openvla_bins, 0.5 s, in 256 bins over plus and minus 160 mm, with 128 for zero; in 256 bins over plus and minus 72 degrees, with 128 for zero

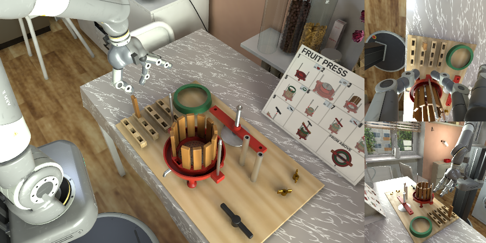R -155 -127 972, 12 61 78, 74 -58 34, 26, tips 0 -26 176, 30 124 157, 0 24 178, -30 124 157. Camera 899, -5 -65 -76

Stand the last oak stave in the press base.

107 141 194 129 132 134 44 128 128 128 128 128 128 128 128 128 128 128 128
